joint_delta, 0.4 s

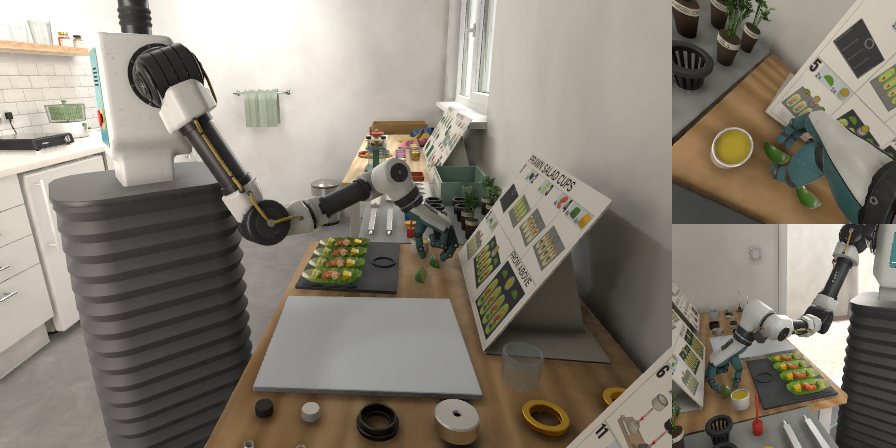R joints 21 13 86 -11 -76 40, 533 -387 25, 0 0 -100, 75 -66 0, 32, tips 15 23 125, 24 70 125, 6 70 125, -10 40 66, -21 39 60. Torso joints 347. Base. Camera -183 -1079 434, 51 80 -32, 84 -54 -2

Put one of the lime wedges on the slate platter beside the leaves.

R495498486496519505500t500500500i500500500m500500500r500500500l501500500 B500500500
